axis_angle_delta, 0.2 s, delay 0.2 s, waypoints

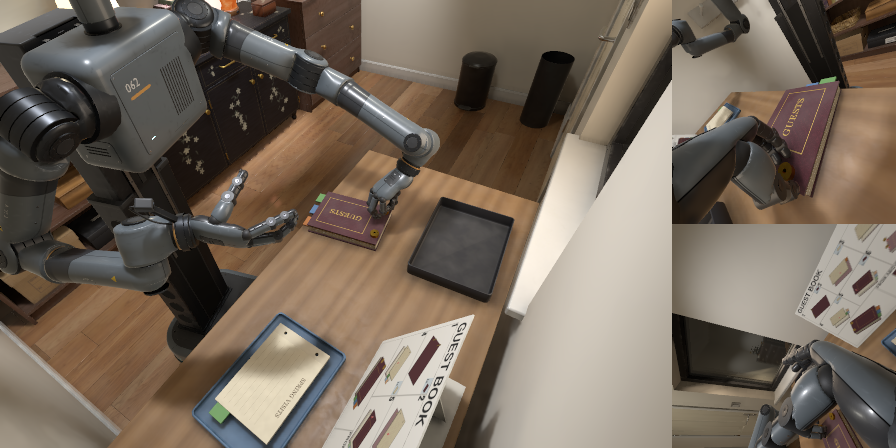R 429 -170 364, 41 89 21, 87 -31 -38, 96, tips 17 -13 122, 29 106 123, 6 107 125, -18 107 121. L 584 165 47, 2 0 -100, 70 71 1, 33, tips 16 -22 124, 26 -71 124, 6 -71 125, -13 -41 67. Camera 712 -590 812, -24 64 -73, 95 29 -5

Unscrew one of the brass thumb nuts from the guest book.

right position: 0.0 -0.1 -0.1; rotation: -0.24 -0.26 0.94 0.3
left position: 0.2 0.0 0.0; rotation: 0.77 0.50 0.40 0.2; gripper: 3.0; thumb: 0.1 -0.4 0.0; index: 0.0 0.3 0.0; middle: 0.0 0.4 0.0; ring: 0.0 0.0 -0.2
